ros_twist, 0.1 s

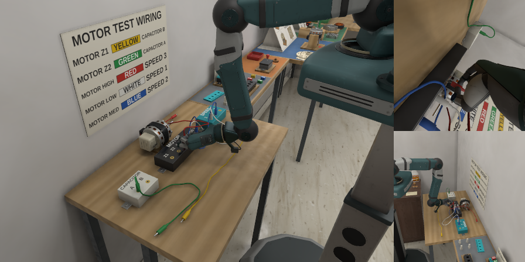R 488 235 911, 95 -10 -30, 10 99 -4, 0, tips 19 36 106, 18 56 108, 6 45 62. Camera -113 794 1492, 57 -60 -56, -72 -69 0

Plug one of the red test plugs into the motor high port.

twist: {linear: {x: 0.000, y: 0.000, z: -0.003}, angular: {x: 0.00, y: 0.00, z: 0.00}}
gripper: {position: 0.000}
thumb: {thumb_x: -0.005, thumb_y: 0.013, thumb_z: -0.010}
index: {index_x: 0.005, index_y: -0.013, index_z: -0.010}
middle: {middle_x: 0.000, middle_y: 0.000, middle_z: 0.000}
